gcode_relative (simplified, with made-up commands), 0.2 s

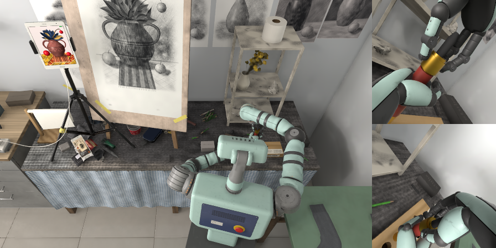R 584 -104 201, -2 -2 -100, 39 -92 1, 18, tips 13 22 104, 20 52 105, 5 54 105. L 588 -155 143, 24 -97 -9, -97 -25 4, 0, tips 29 -55 86, 17 -33 55, 5 -33 54. Base. Camera -495 66 1382, 64 16 -75, 25 -97 0

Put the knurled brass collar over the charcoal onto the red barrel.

T1 G91 G1 X0.1 Y0.3 Z0.0 A0.0 B0.0 C0.0 S4.2
T1 M100 (thumb) -2.7 -17.1 7.1
T1 M100 (index) 1.1 7.5 2.4
T1 M100 (middle) -0.3 9.3 4.1
T2 G91 G1 X0.1 Y0.3 Z0.0
